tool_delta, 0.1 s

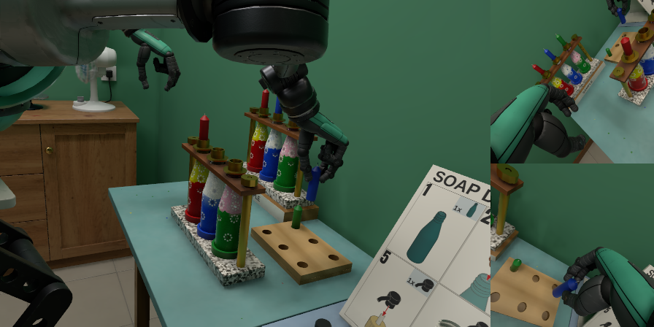R 162 239 705, 0 100 0, 93 0 37, 12, tips 15 33 124, 24 60 125, 6 59 125, -10 41 57, -22 41 52. L -216 129 990, 1 100 1, -100 1 -7, 39, tips 15 -20 125, 24 -74 125, 6 -74 125, -10 -41 66, -22 -39 59. Base. Camera 435, 3 31 95, 100 -9 0

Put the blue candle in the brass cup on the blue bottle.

R524464470500500497488t501511497i499494498m500495498r500500500l500500500 L500500499500500500499t500501500i500500500m500500500r500500500l500500500 B500500500
